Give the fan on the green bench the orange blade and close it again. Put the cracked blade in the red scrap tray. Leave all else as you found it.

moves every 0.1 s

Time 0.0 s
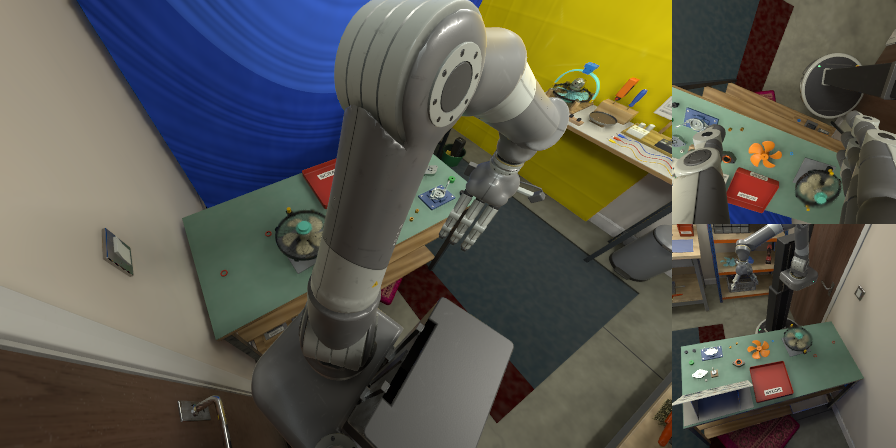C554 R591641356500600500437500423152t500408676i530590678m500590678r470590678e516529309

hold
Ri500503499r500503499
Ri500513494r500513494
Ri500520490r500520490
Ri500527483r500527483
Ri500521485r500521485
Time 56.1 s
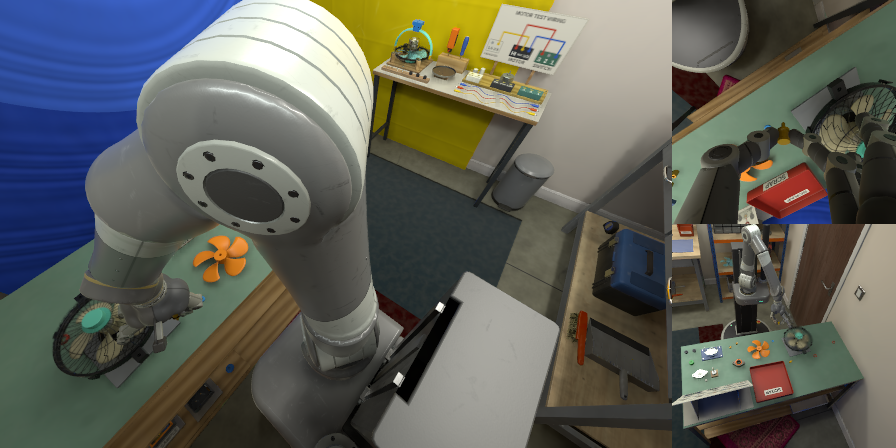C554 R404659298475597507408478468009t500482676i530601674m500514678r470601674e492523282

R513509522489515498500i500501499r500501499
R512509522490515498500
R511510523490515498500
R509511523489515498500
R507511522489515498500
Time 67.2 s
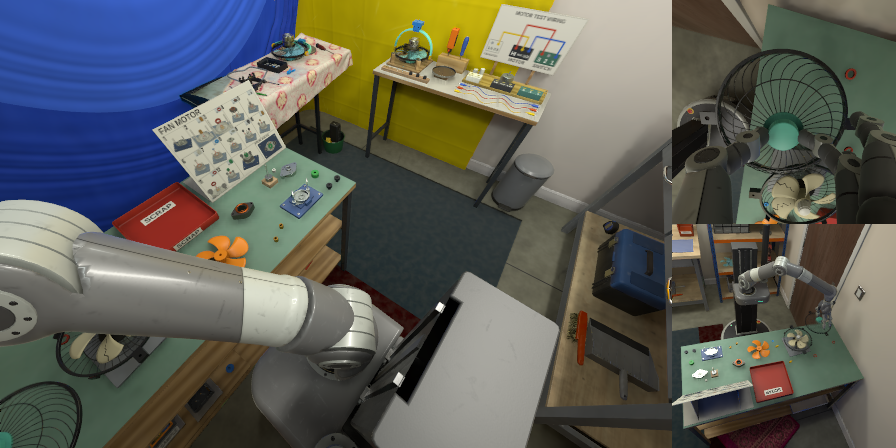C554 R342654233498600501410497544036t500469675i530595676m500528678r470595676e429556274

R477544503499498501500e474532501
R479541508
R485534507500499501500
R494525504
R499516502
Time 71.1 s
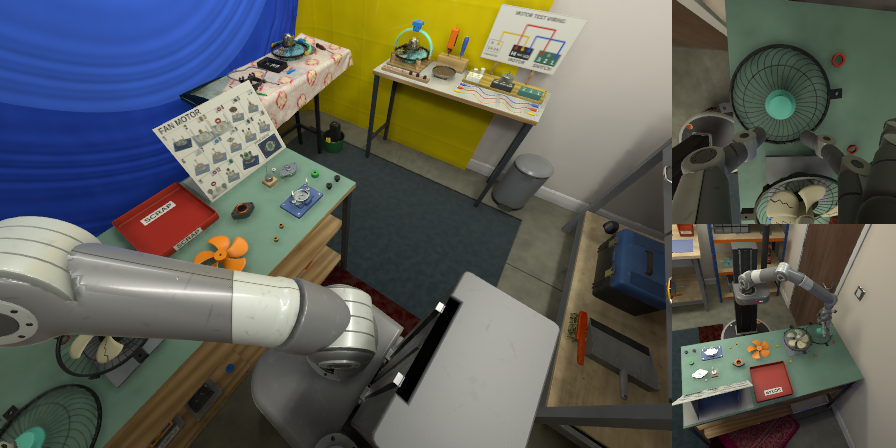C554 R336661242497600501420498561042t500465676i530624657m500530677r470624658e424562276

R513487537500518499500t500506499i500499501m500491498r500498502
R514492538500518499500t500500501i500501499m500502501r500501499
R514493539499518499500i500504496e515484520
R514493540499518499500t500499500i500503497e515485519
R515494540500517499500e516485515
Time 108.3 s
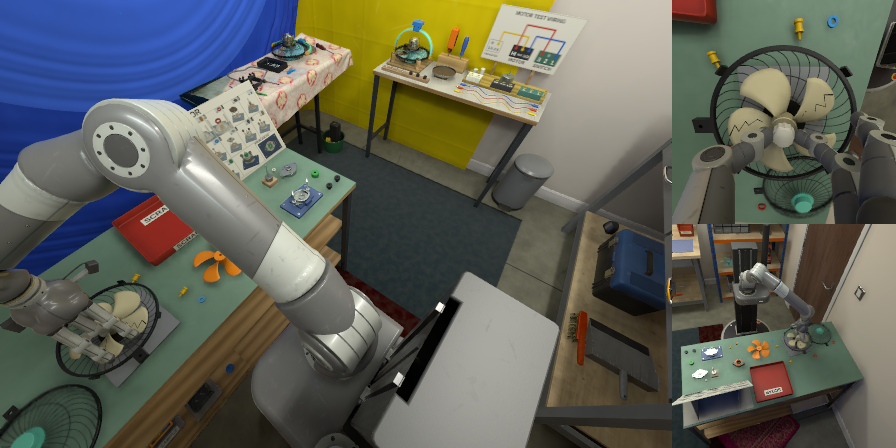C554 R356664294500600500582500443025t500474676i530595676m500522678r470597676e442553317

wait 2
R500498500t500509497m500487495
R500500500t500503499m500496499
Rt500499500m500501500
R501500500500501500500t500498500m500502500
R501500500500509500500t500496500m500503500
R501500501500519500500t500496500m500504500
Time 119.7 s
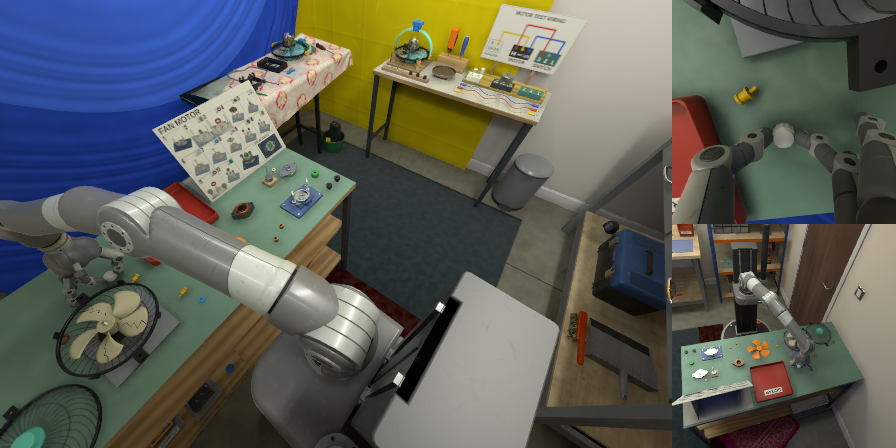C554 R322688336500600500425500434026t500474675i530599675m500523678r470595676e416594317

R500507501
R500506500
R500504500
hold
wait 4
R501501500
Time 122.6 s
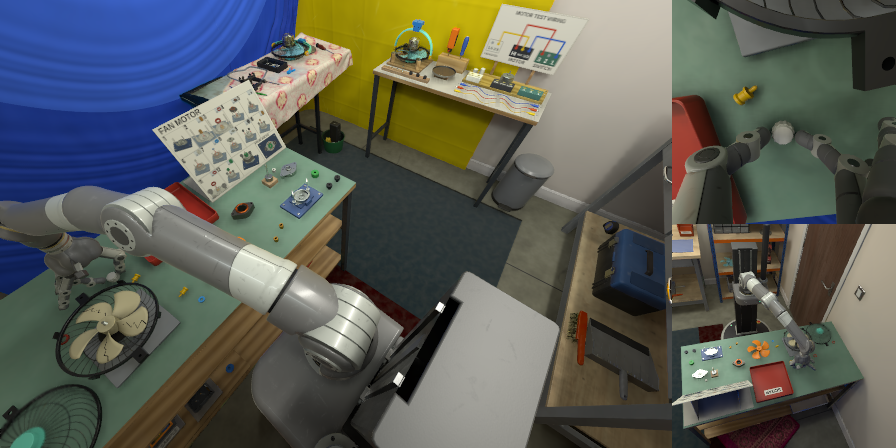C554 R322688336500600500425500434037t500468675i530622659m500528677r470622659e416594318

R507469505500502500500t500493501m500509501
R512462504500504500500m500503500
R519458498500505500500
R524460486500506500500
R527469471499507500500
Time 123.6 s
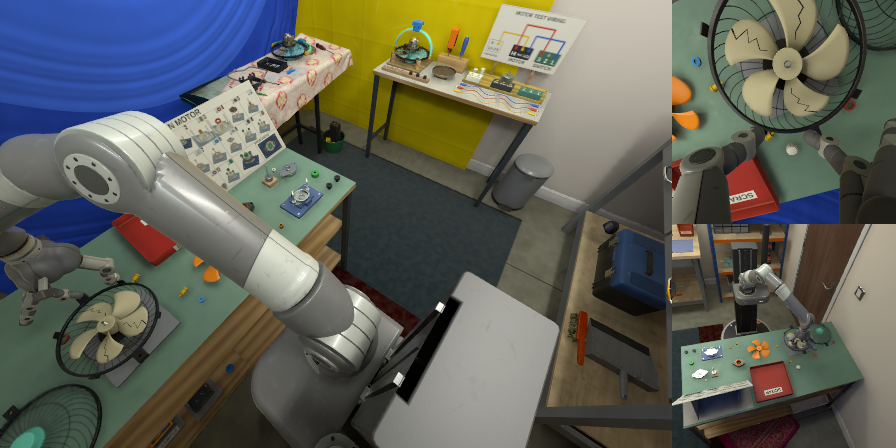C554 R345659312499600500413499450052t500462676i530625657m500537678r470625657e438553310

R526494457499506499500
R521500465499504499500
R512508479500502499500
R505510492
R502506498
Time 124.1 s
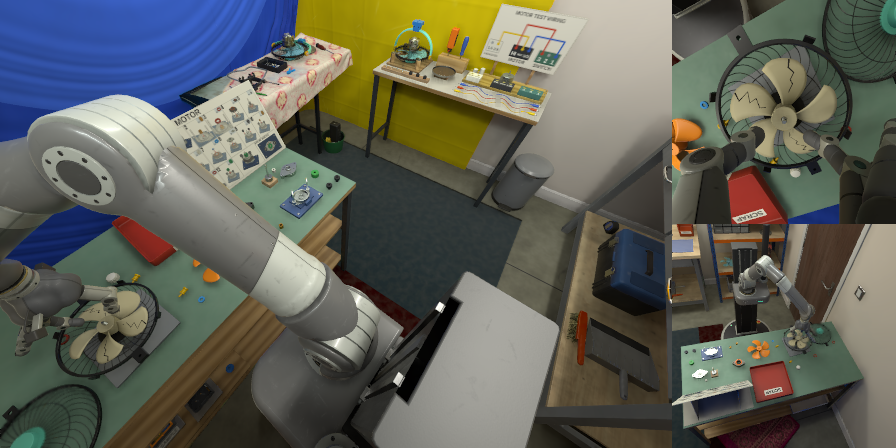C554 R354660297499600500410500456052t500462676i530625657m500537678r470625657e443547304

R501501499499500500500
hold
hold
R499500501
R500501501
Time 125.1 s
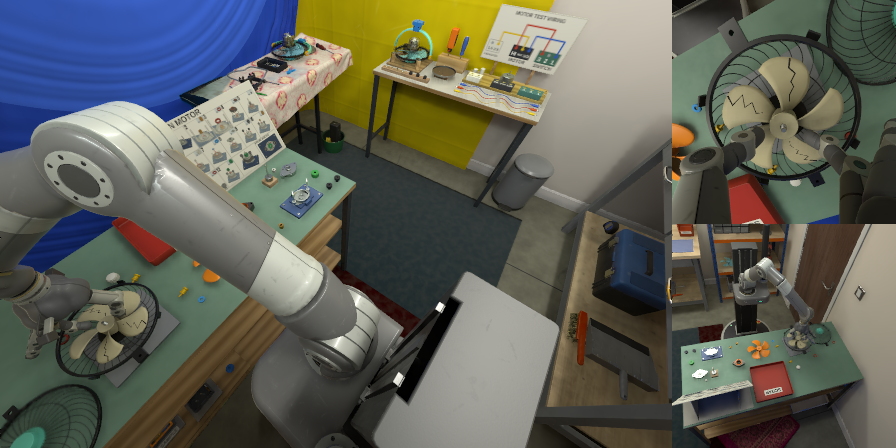C554 R354666296500600499411499455052t500462676i530625657m500537678r470625657e440549306

R500510500
hold
R501502500
hold
hold
Rt500509500m500491500
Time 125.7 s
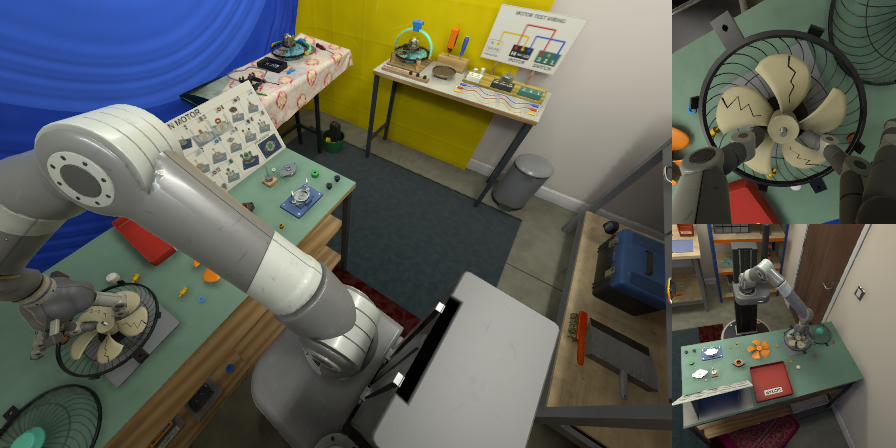C554 R354669296499600499410499455051t500462676i530625657m500536678r470625657e440550306

Rt500512500m500488500
Rt500512500m500488500
Rt500505499i500499501m500493498r500499501
Rt500508497i500495504m500488496r500495504
Rt500510497i500492507m500486495r500491507
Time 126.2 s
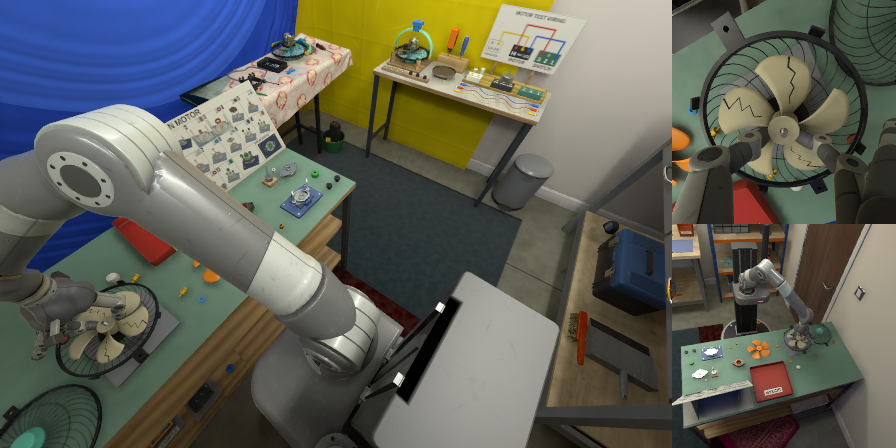C554 R354669296500600499410499455033t500470676i530623658m500527678r470623659e439550306

Rt500506498i500493506m500493498
Rt500506498i500492506m500493498r500492506
Ri500492506r500492505
Ri500494505r500492505
Ri500493504r500492505
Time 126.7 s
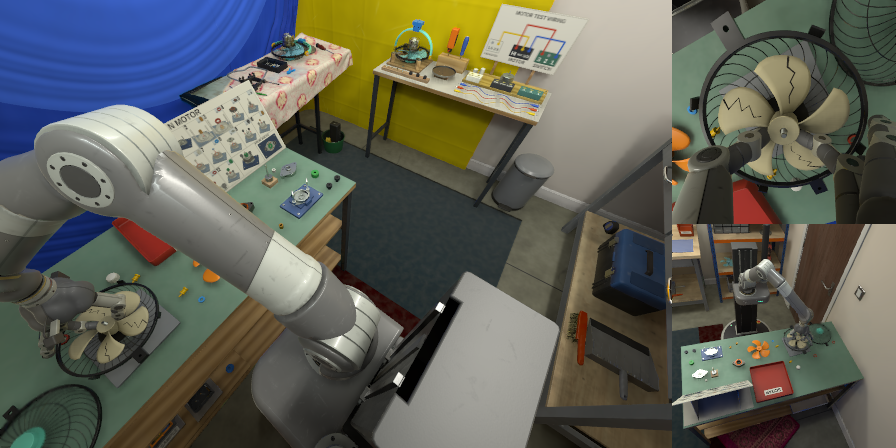C554 R354669296500600499410499455033t500470676i530612667m500526678r470609668e439550306

Ri500497502r500492505
Rr500492505
R499499500r500493504
Rt500507498m500492498r500494503
Rt500509498m500490497
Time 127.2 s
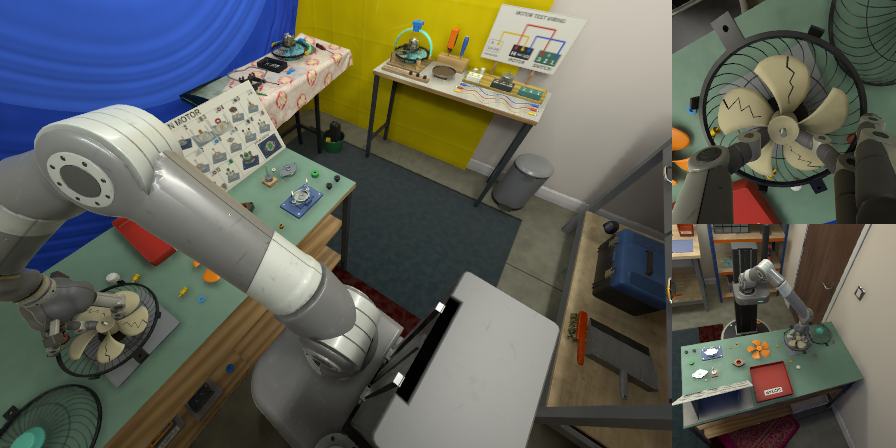C554 R354669296500600499411499455033t500470676i530605672m500526678r470600674e439550306

Rt500510498i500503498m500489497r500496502
Rt500511497m500487496
R500498500t500513496m500484495
R500492500r500498500
R500485500t500513496m500484495r500499500
R500479500
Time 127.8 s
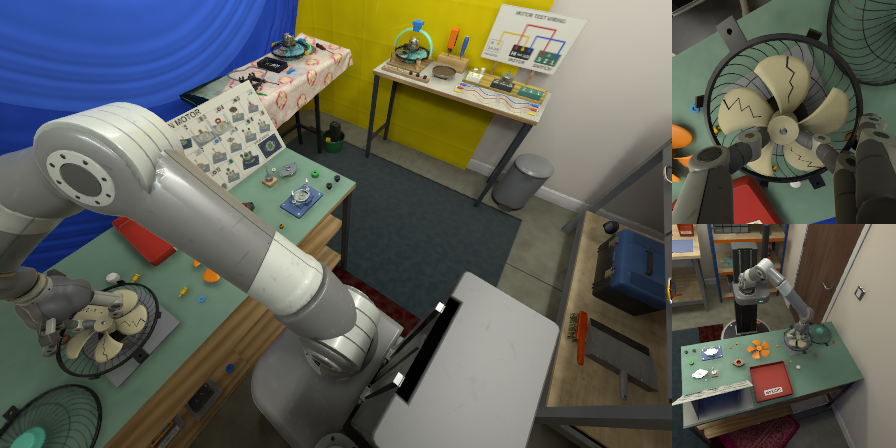C554 R354665296500600499411499455031t500471676i530606672m500525678r470594676e441549306

R500477500t500511497i500502499m500486496
R500476501t500510497m500488496
R500476506t500509498m500490497r500499500
R500484524500501500500t500507498m500493498
R501494542i500501499r500501500
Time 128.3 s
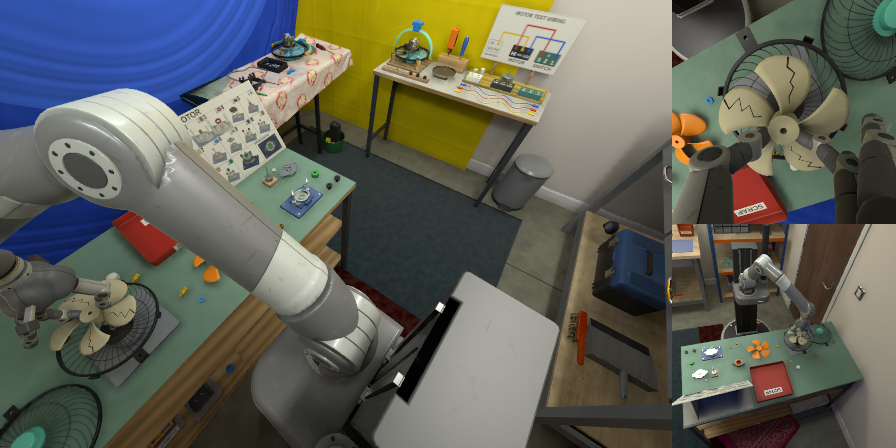C554 R354654301499600500410499456032t500471676i530607671m500526678r470594676e445545306

R501501552500502500500t500508498m500490497r500501500
R501504553t500509497i500499500m500488496
R501505553500502500500t500510497i500497502m500486496
R501505554501502500500t500512496i500495503m500484495
R501505553501502500500t500513496m500483494
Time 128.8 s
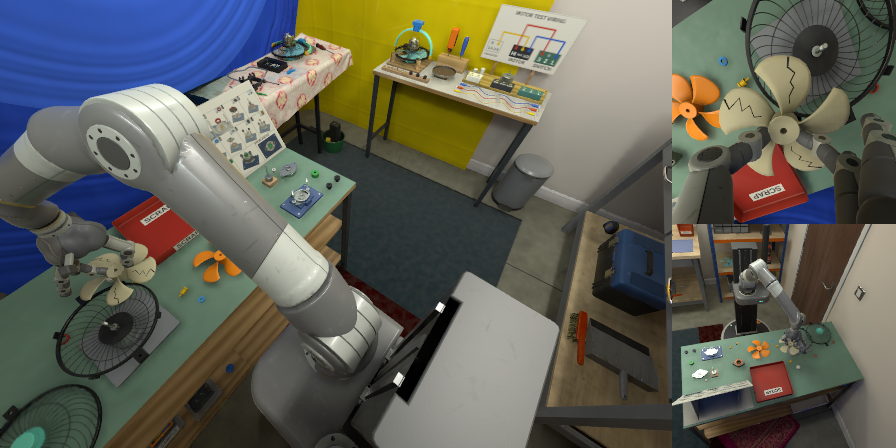C554 R354656330499600500409499459032t500471676i530605672m500526678r470595676e446549316

R501504552500502500500i500498501
R501505553500502500500i500498501
R501505554501502500500m500483495
R501505553501502500500
R501504552500502500500
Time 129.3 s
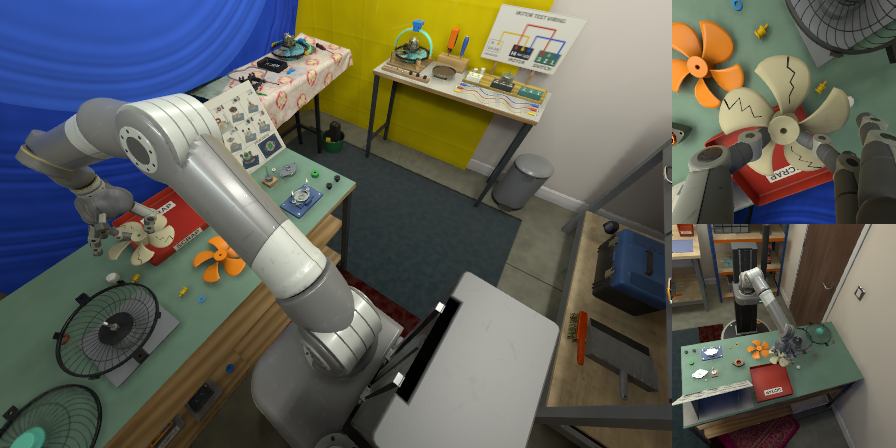C554 R355658359500600500407500462031t500471676i530602674m500526678r470595676e443558327

R501505553500502500500
R501506553501502500500
R498509552501502500500
R495513550501502500500
R489523540
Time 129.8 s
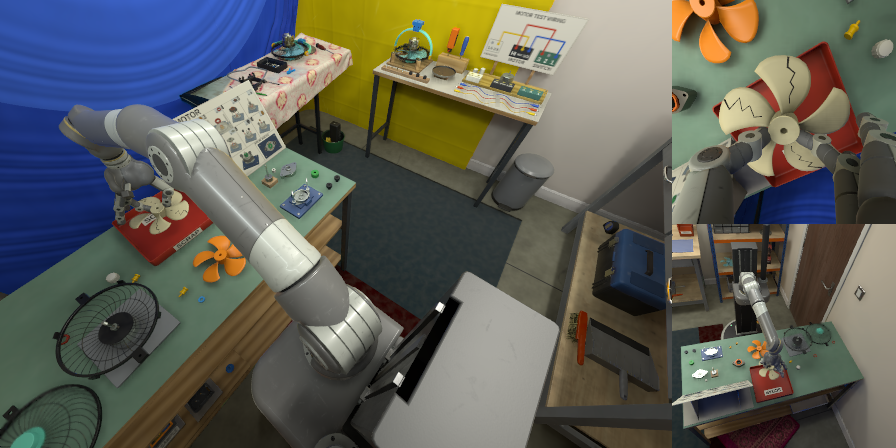C554 R354663388500600500406500466031t500471676i530602674m500526678r470595676e438576338

R485529529501502501500
R485526515
R489518506
R494508501501500500500
hold
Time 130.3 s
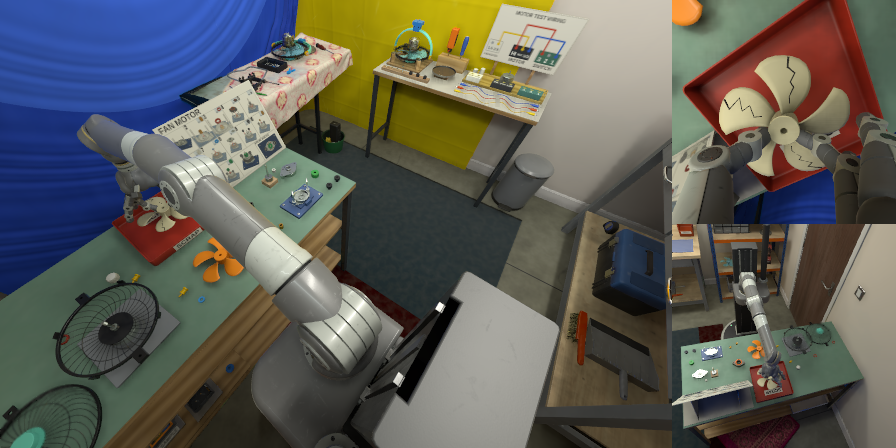C554 R348674396500600500405500467031t500471676i530602674m500526678r470595676e430595340

hold
hold
R499506498
R499512496
R500514496499500500500
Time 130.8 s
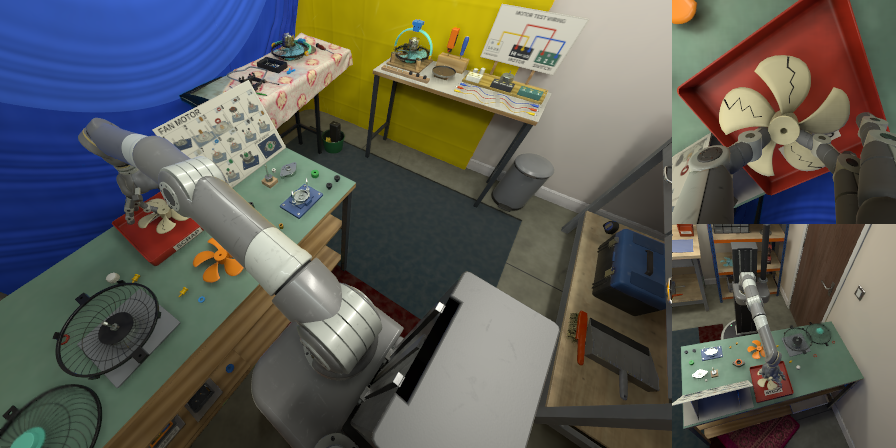C554 R348677395500600500405500467031t500471676i530602674m500526678r470595676e430595340

R500513499
R500514500
R500514500t500511497i500498501m500486496
R500513500t500507498m500491498r500499501
R500511500t500506498i500499500m500493498r500500501
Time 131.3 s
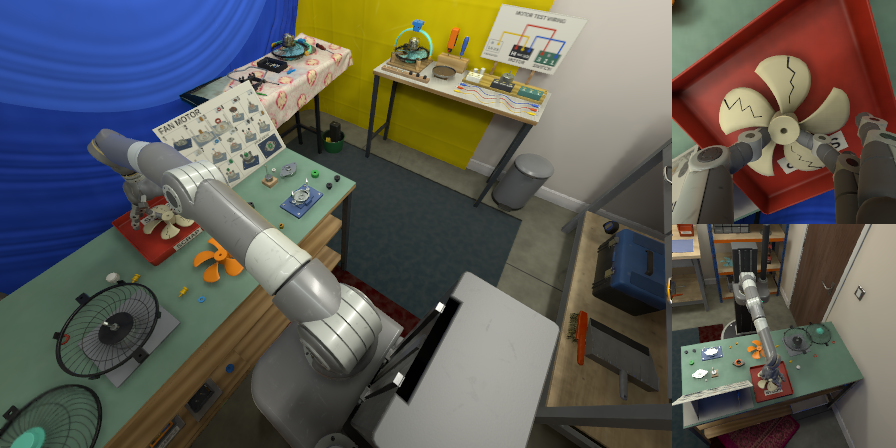C554 R348685395500600500405500467032t500471676i530600674m500526678r470595676e429599341

R500506500r500501499
Rr500502499
Ri500498500m500492498
hold
Rt500504499m500494498
Rt500501500i500501500m500498500
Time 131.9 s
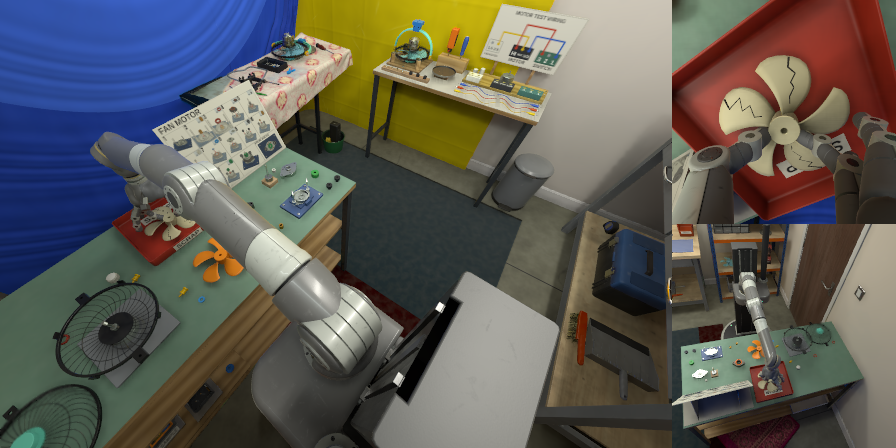C554 R348686395500600500405500467032t500471676i530598675m500527678r470597675e429599341

Rt500499500i500502500m500501500r500499500
Rt500498500m500502500
Rt500497500m500503500
Rt500496500m500504500
Rt500488500i500512493m500510500r500513493
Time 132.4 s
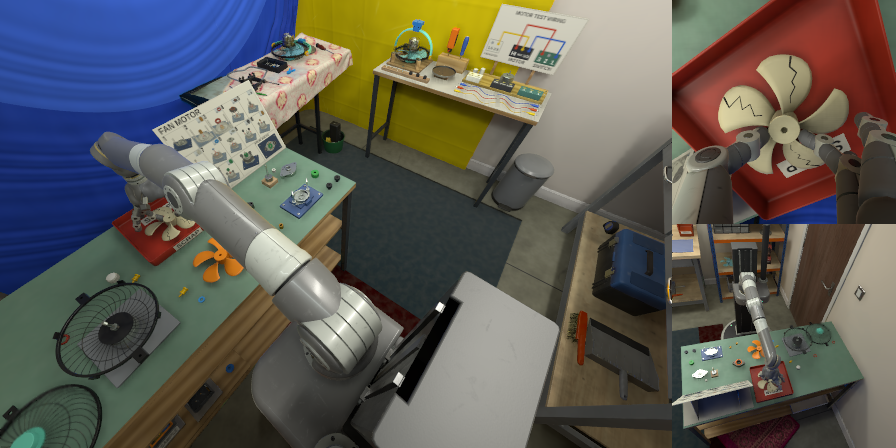C554 R348686395500600500405500467039t500468676i530600674m500530678r470596675e429599341

Rt500490500i500516490r500517491
Rt500493500i500515490r500516490
Ri500513490r500516489
Ri500510492r500512490
Ri500507494
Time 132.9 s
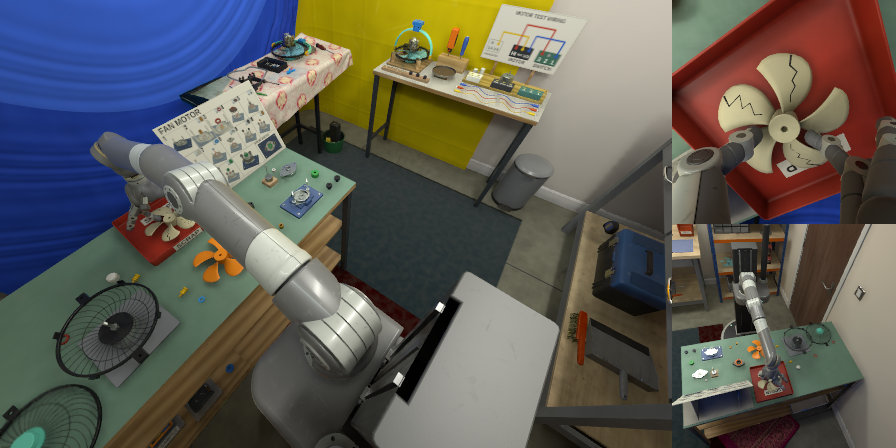C554 R348686395500600500405500467056t500459676i530620661m500539678r470621660e429599341

Ri500504497r500503497
Ri500502498
R500499500
hold
R500498500r500505496
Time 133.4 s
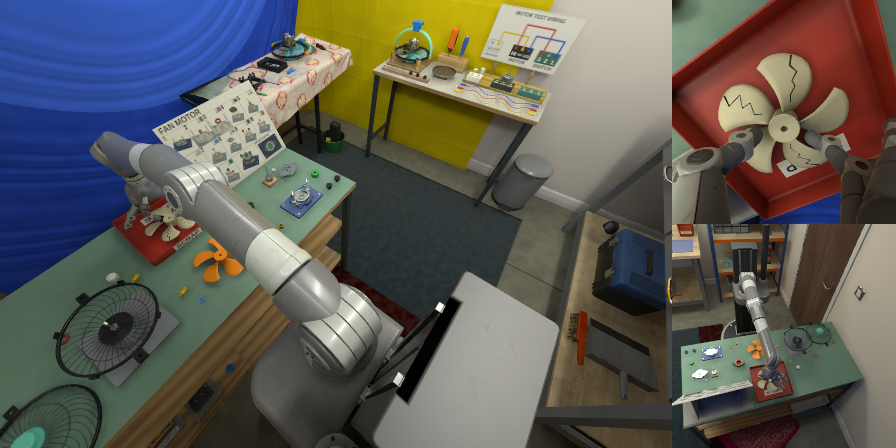C554 R348686395500600500405500467057t500459676i530624657m500539678r470621661e429599341

R500495500
R500490500
R500486500
R501486500
R501492500
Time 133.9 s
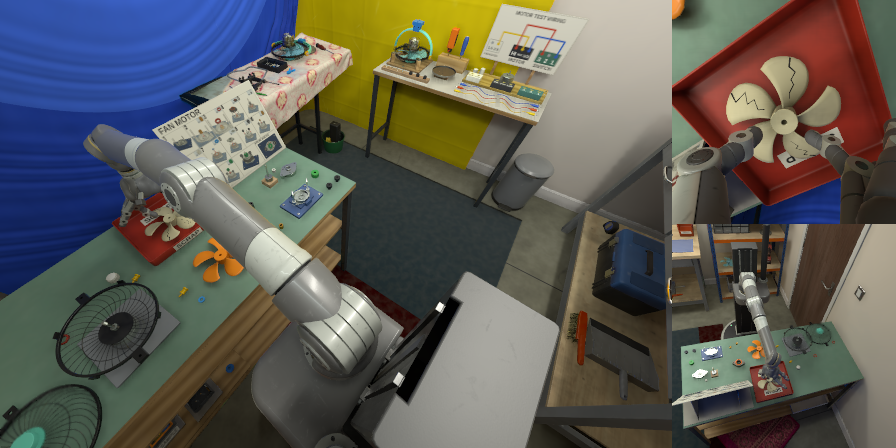C554 R348680395500600500406500467057t500459676i530624657m500539678r470625657e430596341

hold
hold
R503493498500499500500t500501500m500499500
R508486495500497500500t500504499i500499501m500494499r500498502
R515486489500495500500t500503500i500501500m500497500r500499500e519464504
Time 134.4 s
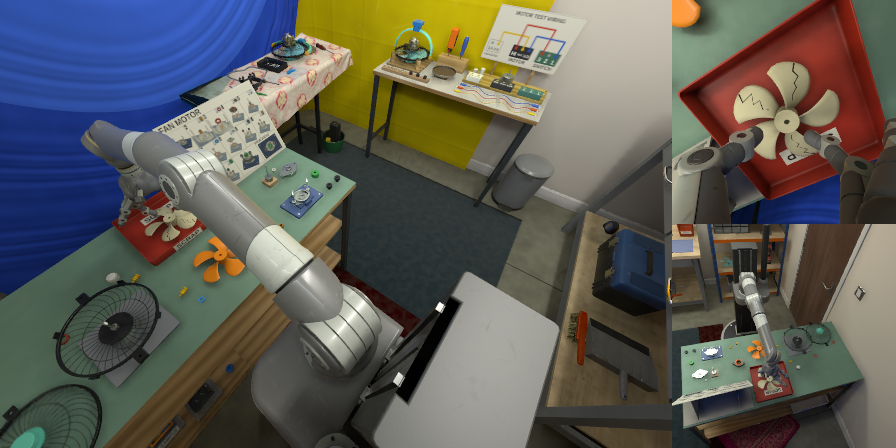C554 R350676393500600500407500464052t500461676i530624657m500536678r470625657e431591341

R522493484500492500500t500505499i500499501m500493499r500499501e525458504
R526495481500491500500t500501500i500500499m500501500r500501499
R531496478500490500500m500501500
R535498474499488500500i500503497
R540500472499486500500i500503497
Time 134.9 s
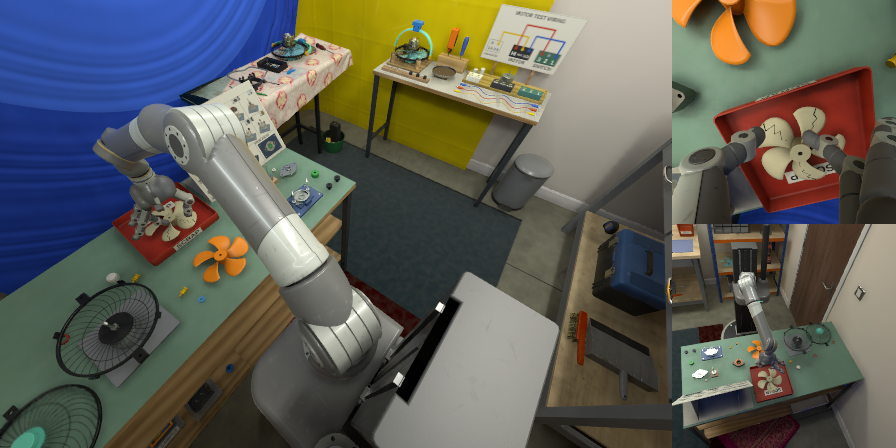C554 R367675381499600500416499446049t500463676i530620661m500535678r470623659e447568341

R541499471499486500500i500503497
R541499470499486499500
R541500470499486499500i500503497
R541500470499486499500i500503497
R541499471499486499500i500506494
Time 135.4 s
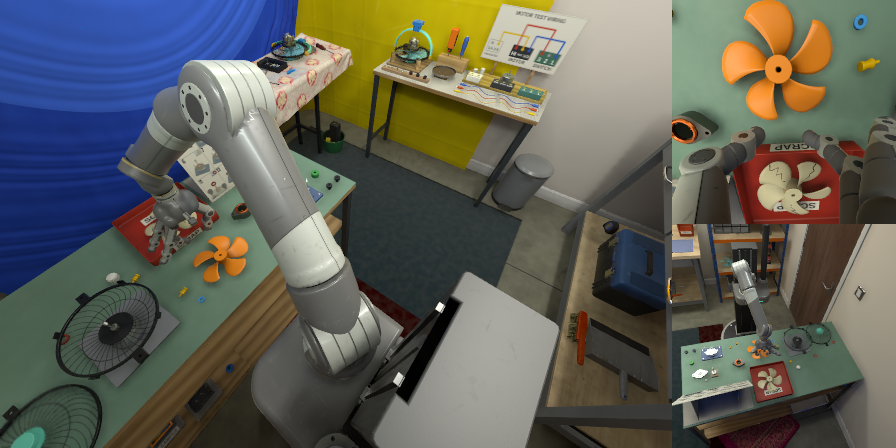C554 R389674365499600500433499426049t500463676i530617663m500535678r470623659e463550335

R539502472499487499500i500507494
R535506475499488499500
R523510483499492500500i500504497
R512513492500496500500i500503497
R504510497
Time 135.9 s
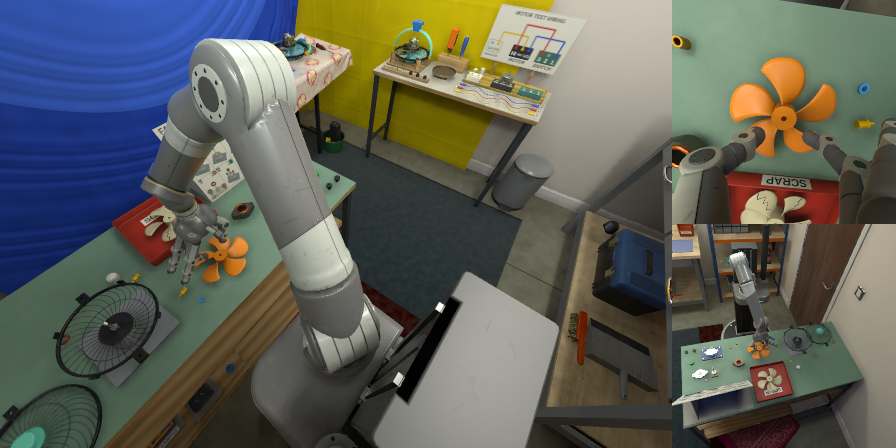C554 R403679355499600500446499416049t500463676i530623658m500535678r470623659e472542330

hold
hold
hold
R500506500499500499500
R501513500
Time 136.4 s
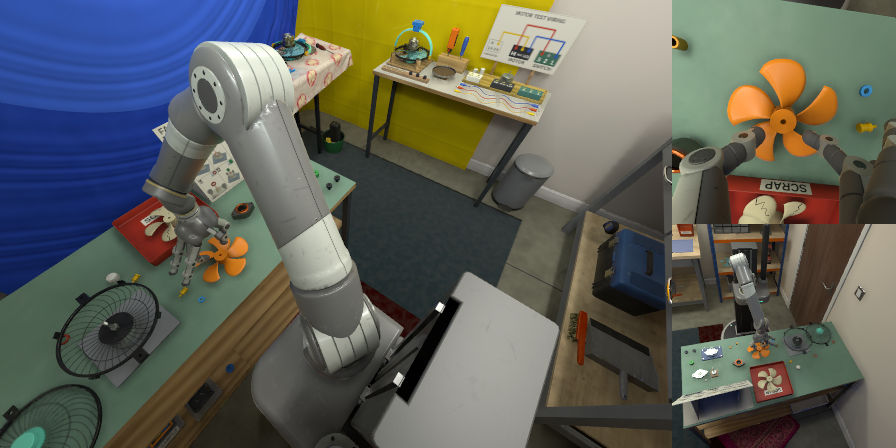C554 R403681355500600499446499416049t500463676i530625657m500535678r470623659e471543331

R501515500
R501513500
R500510500
R500510500
R500506500
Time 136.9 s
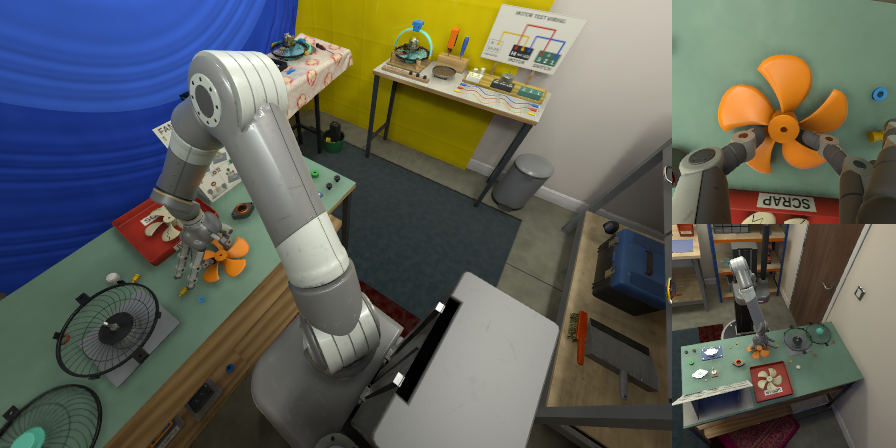C554 R403687355500600499446499416049t500463676i530625657m500535678r470623659e468547334

hold
hold
R500500500
Rt500504500m500496500r500502498
R500500500500499500500t500511500m500489500
Rt500511500m500489500
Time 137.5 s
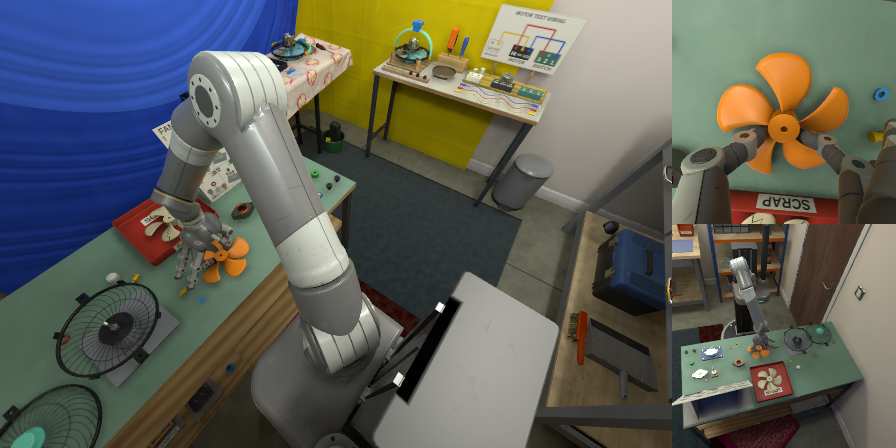C554 R403687355500600499446499416042t500466676i530625657m500531678r470623659e468547334

Rt500502500i500499501m500497500r500502498
Rt500504499i500495504m500492498r500499500
Rt500508497i500493506m500485495r500496504
Rt500510497i500492506m500484495r500493506
Rt500511497i500492506m500486496r500493505
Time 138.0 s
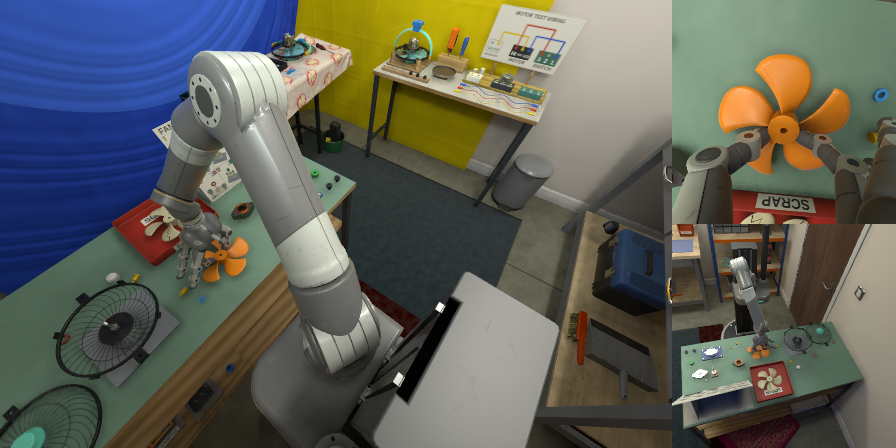C554 R403687355500600499447499415033t500470676i530618662m500526677r470617663e468547334

Rt500507498i500492506m500492498r500492506
Rt500506499i500492505m500494499r500494504
Ri500492505r500495503
R500499500i500492505m500493498r500498501
R500493500t500505499i500492505r500496502
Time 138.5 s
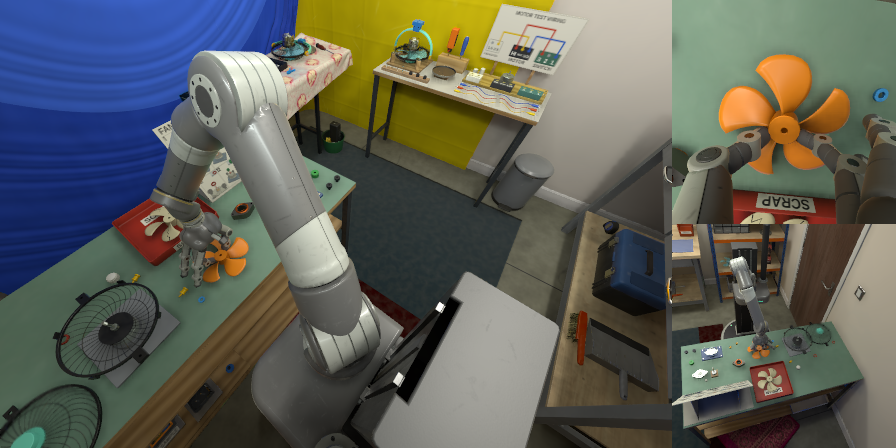C554 R403687355500600499447499415034t500470676i530606670m500527678r470608670e468547334

R500484500i500492504r500495503
R500475500e513489493
R500467500r500496502
R499459499500501500500t500506498i500498501m500491497
R495454494r500497501
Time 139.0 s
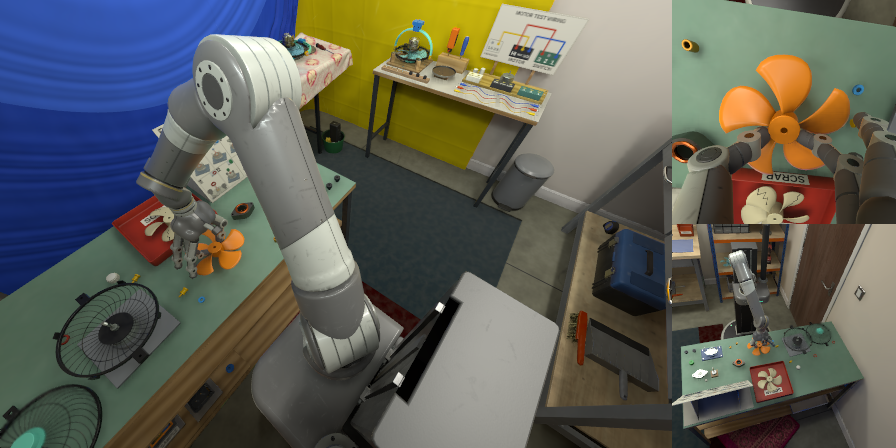C554 R403672355499600499446499416034t500470676i530598674m500527678r470601673e475540328

R486458483500502500500t500507498i500498501m500490497r500496502
R478467474500504499500t500508498i500498501m500488497r500496502
R471477467499505499500t500510497m500486496r500495502
R468484463499505500500t500511497m500485495
R467489461500505500500t500512497i500499501m500483495
